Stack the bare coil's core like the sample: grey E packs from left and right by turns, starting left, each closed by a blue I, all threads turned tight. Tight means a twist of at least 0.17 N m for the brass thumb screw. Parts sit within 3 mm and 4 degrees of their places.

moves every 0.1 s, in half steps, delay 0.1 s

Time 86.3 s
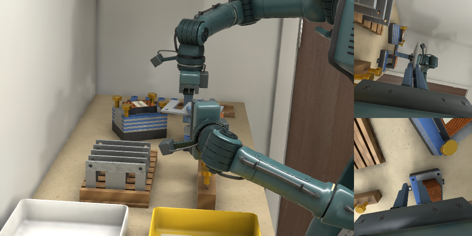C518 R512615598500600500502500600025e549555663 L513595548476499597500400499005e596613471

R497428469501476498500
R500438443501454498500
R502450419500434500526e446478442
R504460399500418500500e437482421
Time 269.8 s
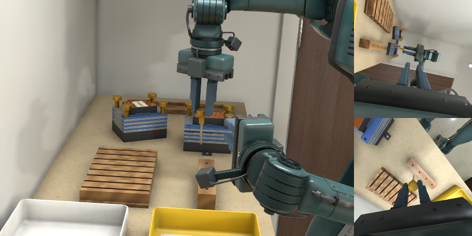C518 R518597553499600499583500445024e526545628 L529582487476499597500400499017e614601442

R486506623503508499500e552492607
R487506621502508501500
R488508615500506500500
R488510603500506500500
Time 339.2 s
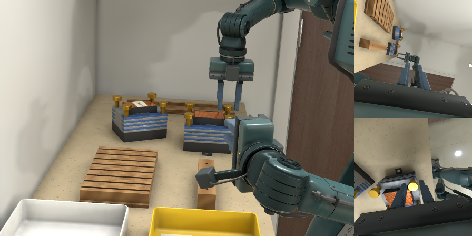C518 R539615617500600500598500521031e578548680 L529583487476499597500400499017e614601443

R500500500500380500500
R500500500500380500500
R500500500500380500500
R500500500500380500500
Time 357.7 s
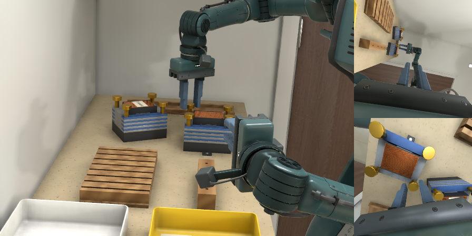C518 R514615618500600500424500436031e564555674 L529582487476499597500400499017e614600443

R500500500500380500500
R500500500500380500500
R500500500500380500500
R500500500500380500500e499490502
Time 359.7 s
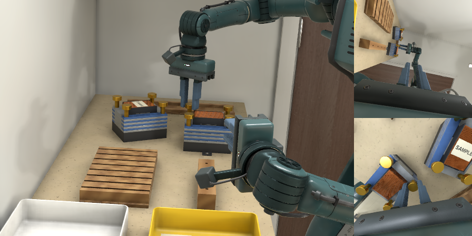C518 R513615618500600500422500562024e564556673 L529583487476499597500400499017e614600443

R503500502501622498500
R503500502501622498500e498498499
R503500502500620500500
R503500502500622500500
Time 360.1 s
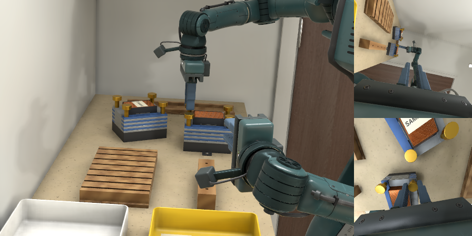C518 R513615618499600500510500599024e564556673 L528582487476499597500400499017e614600443

R504500500498622499500
R504500500498620499500
R503500499498620499500
R503500499498622499500e500498500
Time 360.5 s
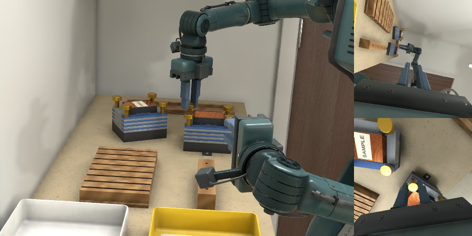C518 R513615618499600500578500562024e565557673 L529583487476499597500400499017e614600443

R503500499498620499500
R503500499500620500500
R503500499500614500500
R501500498500572500500
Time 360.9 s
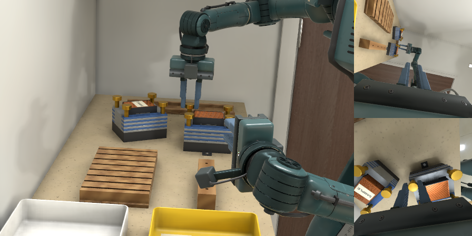C518 R514615618500600500598500479024e565557673 L529583487476499597500400499017e614600443

hold
R501500498500504500500
hold
hold
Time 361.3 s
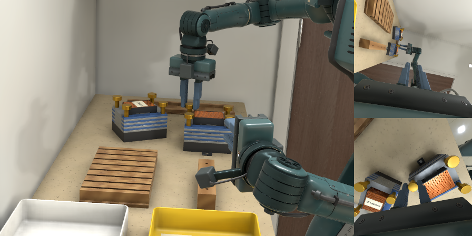C518 R514615618500600500591500459024e565558673 L529582487476499597500400499017e614600443

R501500498500450500510
R501500498500402500507
R500500500500382500500
R499500502500380500500
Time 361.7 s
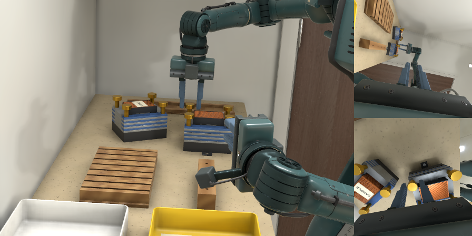C518 R514615618500600500600500503031e565558673 L529582487476499597500400499017e614600443

R499500502500380500500e497490501
R500498500500380500500
R500498500500380500500
R500500500501382498500
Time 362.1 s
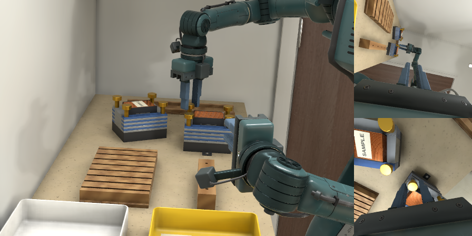C518 R514615618500600500561500579031e565557674 L529583487476499597500400499017e614601443

R500502500501382498500
R500500500500380500500
R500500500500380500500
R500500500500380500500
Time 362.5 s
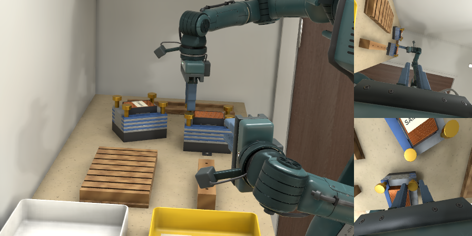C518 R514615618500600500467500594031e564556673 L529582487476499597500400499017e614600443

R500500500500382500500e499492502
R500500500500382500500
R500500500500380500500
R500500500500380500500
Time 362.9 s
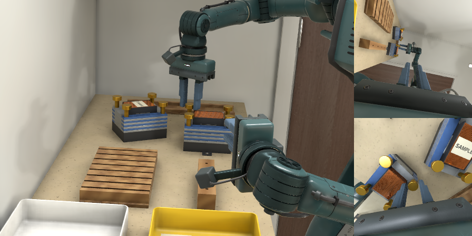C518 R514615618500600500410500544031e564555673 L529583487476499597500400499017e614601443

R500500500500382500500
R500500500500380500500
R500500500500382500500
R500500500500398500483
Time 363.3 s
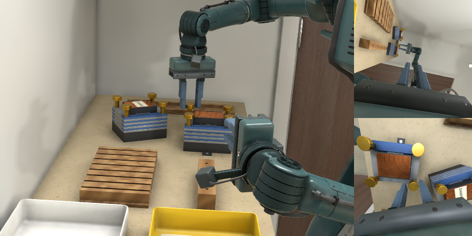C518 R514615618500600500409500460031e564555673 L529582487476499597500400499017e614601443

R500500500500478500500e501492503
R500500500500568500500
R502500501500612500500
R502500501500618500500
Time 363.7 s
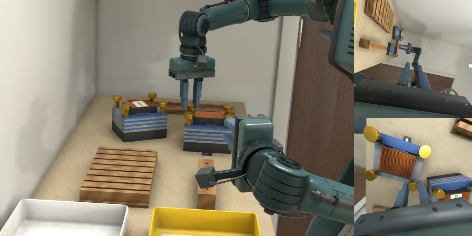C518 R514615618500600500407500462024e564555673 L529582487476499597500400499017e614601443

R502500501500620500500
R502500501500618500500
R502500501500620500500
R502500501500620500500
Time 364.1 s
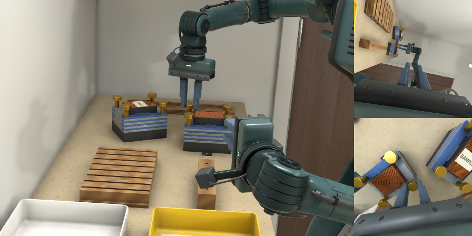C518 R513615618500600500412500547024e564556673 L529583487476499597500400499017e614601443

R502500501500620500500e500498500
R502500501501618498500
R502500501501620498500
R502500501500620500500
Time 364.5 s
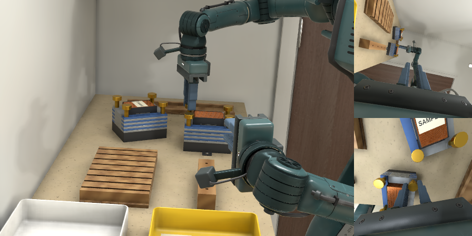C518 R513616618500600500481500598024e564556673 L529582487476499597500400499017e614600443

R502500501500618500500
R502500501500620500500
R502500501500620500500e500498500
R499500502500622500500
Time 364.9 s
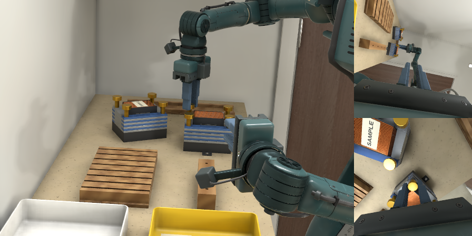C518 R514616618500600500562500578025e564557673 L529583487476499597500400499017e614600443

R499500502500622500500
R502500501500612500500
R502500501500572500500
R502500501500530500500
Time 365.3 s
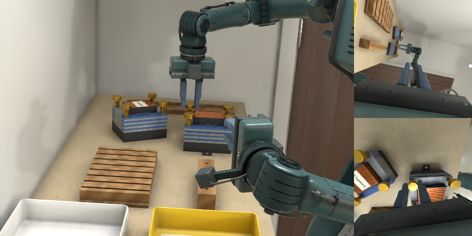C518 R514615618500600500600500508024e564558673 L529583487476499597500400499017e614600443

hold
hold
R502500501500524500500
R502500501500546500500
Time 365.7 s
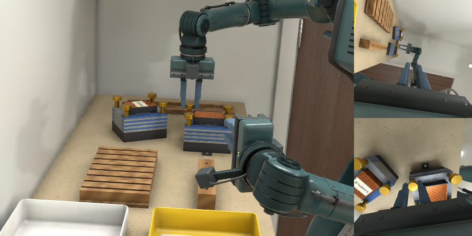C518 R514615618500600500600500500024e565558673 L529583487476499597500400499017e614600443

R502500501501536498500
hold
hold
R501498498500500500500
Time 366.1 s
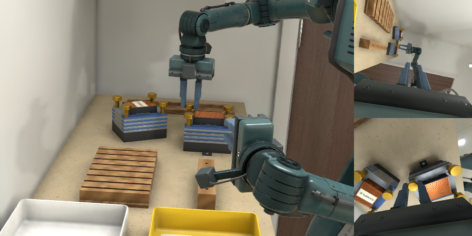C518 R514615618500600500598500480024e565558673 L529583487476499597500400499017e614600443

R501496498
R501492498
R501486498
R500484500
R501482498
hold
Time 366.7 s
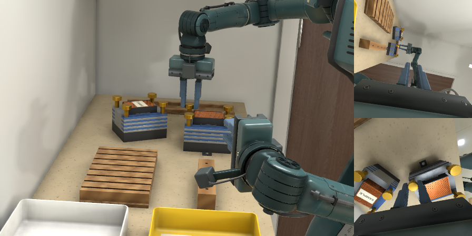C518 R514615618501600500598499480024e565558673 L528583487476499597500400499017e614600443

R501484498
hold
hold
R501488498500500500510
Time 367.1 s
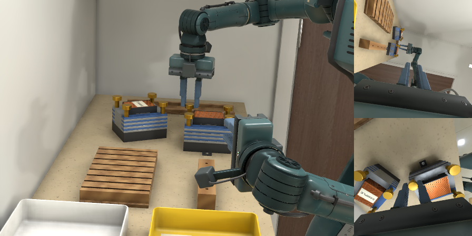C518 R514615618500600500598500480024e565558673 L528582487476499597500400499017e614600443

hold
hold
hold
R499500502500498500500
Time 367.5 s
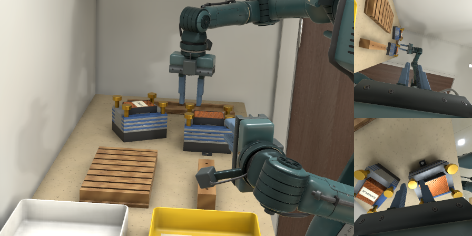C518 R514613618500600500598500479034e564558673 L529583487476499597500400499017e614600443

R497492501
R491484500500496500500
R471480502500484500500
R447478509500470500500
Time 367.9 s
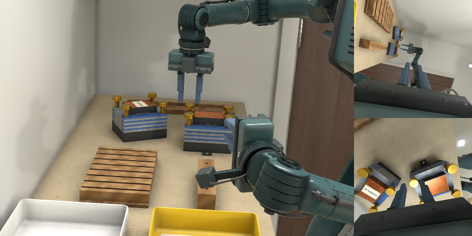C518 R512611618500600500598500483034e564557673 L529583487476499597500400499017e614600443

R417484513500456500500e457504471
R395492514500444500540e443506459
R393498515500442500540e443508454
R404502515500448500540e449504455
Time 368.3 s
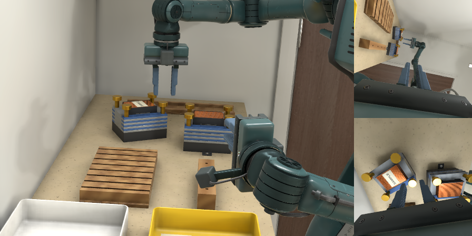C518 R491608621501600500598499522043e552559664 L529583487476499597500400499017e614600443

R431502512501462503540
R457502508501476503540
R480502503502488501535
R495500502
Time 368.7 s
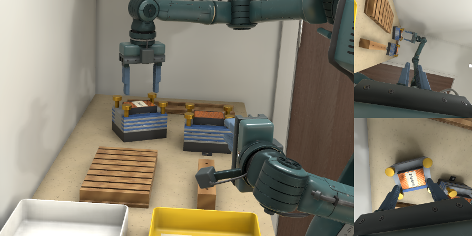C518 R481608623500600500591500541075e547559659 L529582487476499597500400499017e614600443

R500500500
hold
hold
R500504500
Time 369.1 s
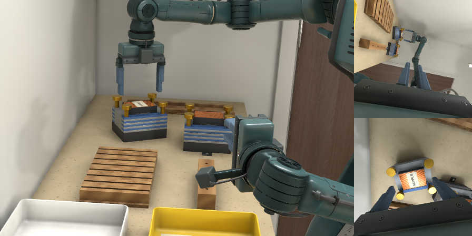C518 R481608623500600500591500541096e546559659 L529582487476499597500400499017e614600443

R500512500
R500522500
R501530498
R501532498
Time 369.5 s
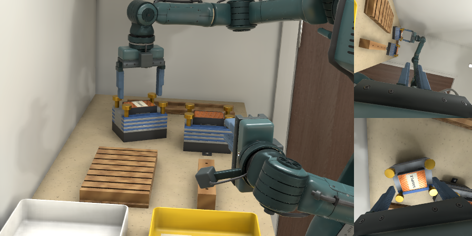C518 R481612622500600500591499541096e546560658 L529582487476499597500400499017e614600443

R500532500
R499528502
R500522500
R500516500
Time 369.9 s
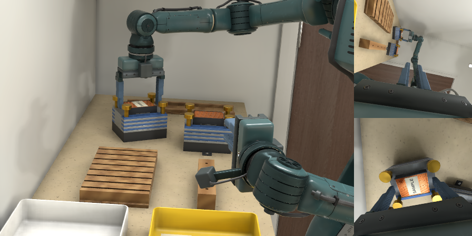C518 R480618623500600500591499541096e547562658 L529582487476499597500400499017e614600443

R500510500
R500504500
hold
R500500500499500502464
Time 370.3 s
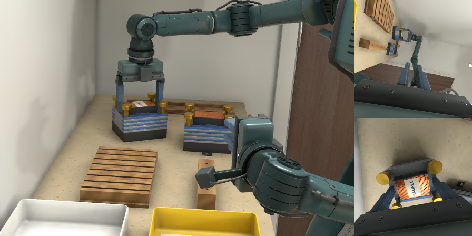C518 R480620622500600500591500541096e547563658 L529582487476499597500400499017e614600443

hold
hold
hold
hold
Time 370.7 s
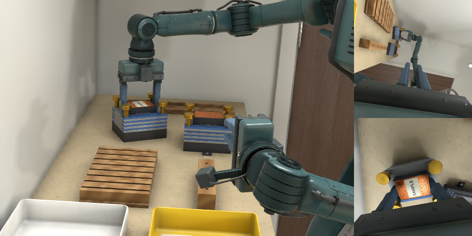C518 R481620622500600500591500541077e547563658 L529582487476499597500400499017e614600443

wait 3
R500498500
R502496501
R509492505
R519488511
R532488520
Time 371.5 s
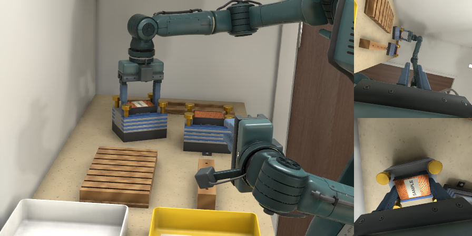C518 R481620622500600500591500541077e547563658 L528583487476499597500400499017e614600443

R544486527
R554488535
R557490537
R554490538504502498500
